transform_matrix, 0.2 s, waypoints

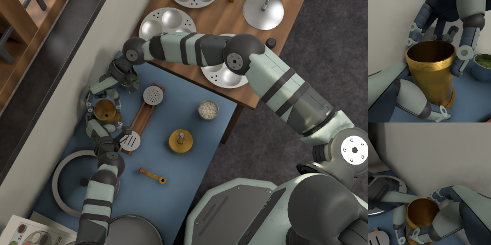R 611 -5 89, -37 49 -79, 80 60 -1, 56, tips 13 3 105, 20 71 106, 6 71 105, -9 34 55. L 608 -2 15, 13 -66 -74, -98 -20 1, 64, tips 13 0 105, 20 -77 106, 6 -77 105, -9 -36 46. Base. Camera 252 125 1272, 13 -19 -97, -80 -61 1
right matrix: -0.472 0.801 -0.368 0.611 0.637 0.598 0.485 -0.005 0.609 -0.005 -0.793 0.089; gripper: 0.056; thumb: 0.013 0.003 0.105; index: 0.020 0.071 0.106; middle: 0.006 0.071 0.105; ring: -0.009 0.034 0.055
left matrix: 0.151 -0.980 0.130 0.608 -0.725 -0.199 -0.660 -0.002 0.673 0.005 -0.740 0.015; gripper: 0.064; thumb: 0.013 0.000 0.105; index: 0.020 -0.077 0.106; middle: 0.006 -0.077 0.105; ring: -0.009 -0.036 0.046
base: 0.000 0.000 0.000

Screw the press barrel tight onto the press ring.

right matrix: -0.284 0.934 -0.216 0.611 0.739 0.357 0.571 -0.005 0.611 0.002 -0.792 0.089; gripper: 0.039; thumb: 0.014 0.025 0.103; index: 0.019 0.061 0.105; middle: 0.005 0.061 0.103; ring: -0.009 0.034 0.052
left matrix: 0.153 -0.981 0.122 0.608 -0.723 -0.196 -0.662 -0.002 0.673 0.013 -0.739 0.014; gripper: 0.049; thumb: 0.016 -0.040 0.099; index: 0.017 -0.058 0.106; middle: 0.006 -0.057 0.102; ring: -0.009 -0.036 0.047
base: 0.000 0.000 -0.001
